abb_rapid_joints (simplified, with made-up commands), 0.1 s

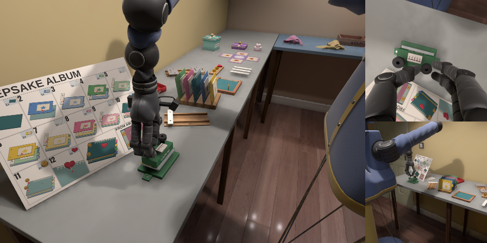R joints 109 7 -114 112 -63 10 92, 606 117 94, 0 -1 -100, -19 98 -1, 26, tips 0 -25 176, 15 23 178, -15 24 178. Torso joints 661. Base. Camera 303 552 509, 36 -77 -54, -90 -43 1
MoveAbsJ [109.4,6.8,-114.3,112.1,-63.3,9.9,92.5], v10, fine, tool0;
g_MoveTo 25.8;
Set_thumb [0.0,-25.1,176.0];
Set_index [15.2,22.5,177.5];
Set_middle [-15.2,24.0,177.8];
Set_torso [660.6];
Set_base [0.0,0.0,0.0];

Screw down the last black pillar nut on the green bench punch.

MoveAbsJ [111.4,6.0,-116.5,112.3,-60.5,10.8,68.2], v100, fine, tool0;
g_MoveTo 27.4;
Set_thumb [0.0,-25.4,176.8];
Set_index [15.2,24.0,178.1];
Set_middle [-15.2,23.7,177.7];
